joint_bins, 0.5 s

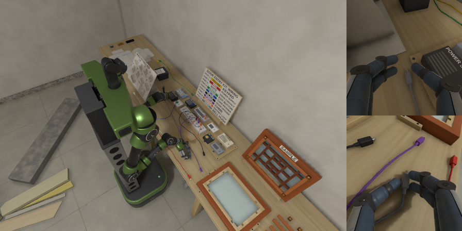R joints -11 -34 136 -25 -61 139, 346 -319 19, 22 -74 -64, -82 -50 29, 13, tips 0 -15 145, 12 15 146, -12 15 146. L joints -9 -12 128 -26 -66 142, 483 311 72, 26 73 -63, 90 -42 -11, 22, tips 0 21 145, 12 -19 147, -12 -19 147. Torso joints 558. Base. Camera -102 -810 1360, 33 52 -79, 85 -53 0

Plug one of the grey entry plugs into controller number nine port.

128 128 128 128 128 127 15 128 129 127 128 121 128 128 128 128 128 128 128 128 128 128 46 128 128 128 128 128 128 128 128 128 128 128 128 128
